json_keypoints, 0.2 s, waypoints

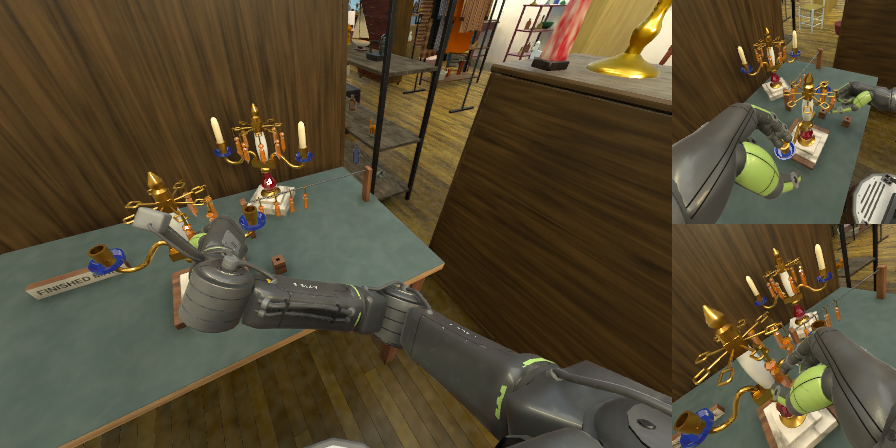R 485 146 238, 53 69 -50, 80 -60 3, 3, tips 15 35 123, 16 61 125, 7 45 63, -10 42 56, -22 41 51. L 443 378 371, -25 -43 -87, -86 50 0, 36, tips 15 -21 124, 24 -72 125, 6 -73 125, -10 -40 66, -21 -39 60. Base. Head -15 42. Camera 103 -18 573, 72 -20 -67, -26 -97 0
{"right": {"points": [421.3, 63.3, 297.9, 475.6, 152.6, 237.8, 493.9, 139.0, 238.4], "thumb": [15.3, 35.2, 123.2], "index": [15.6, 60.8, 124.5], "middle": [6.7, 45.3, 62.7], "ring": [-10.4, 42.1, 56.0], "little": [-21.9, 41.3, 50.7]}, "left": {"points": [472.7, 430.1, 475.2, 418.4, 392.1, 371.3, 467.0, 363.9, 371.4], "thumb": [15.1, -21.1, 124.3], "index": [23.6, -71.9, 125.0], "middle": [6.5, -72.6, 125.1], "ring": [-9.8, -40.1, 66.1], "little": [-21.4, -39.2, 59.8]}, "base": [0.0, 0.0, 0.000], "head": [-0.263, 0.731]}

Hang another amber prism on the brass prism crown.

{"right": {"points": [422.4, 64.4, 293.8, 477.7, 152.8, 233.6, 493.8, 140.8, 234.2], "thumb": [16.5, 44.4, 120.3], "index": [16.9, 51.6, 121.5], "middle": [6.7, 45.3, 62.6], "ring": [-10.6, 42.3, 55.8], "little": [-21.4, 41.3, 50.7]}, "left": {"points": [472.5, 430.0, 475.2, 418.1, 391.9, 371.3, 467.0, 363.6, 371.4], "thumb": [15.1, -21.3, 124.2], "index": [23.6, -71.8, 125.1], "ring": [-9.9, -40.1, 66.3], "little": [-21.2, -39.2, 59.8]}, "base": [-0.1, 0.0, 0.000]}
